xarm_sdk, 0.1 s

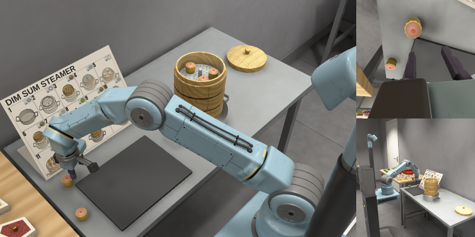R 650 270 71, -1 0 -100, 49 -87 0, 48. Base. Camera -120 596 1085, 49 -51 -70, -72 -70 1
arm.set_servo_cartesian([650.1, 269.7, 70.7, -179.9, 0.6, 29.6])
arm.set_gripper_position(569)
base.move(0.0, 0.0, 0.0)

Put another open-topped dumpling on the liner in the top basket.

arm.set_servo_cartesian([654.9, 288.6, 57.6, -179.9, 0.3, 29.5])
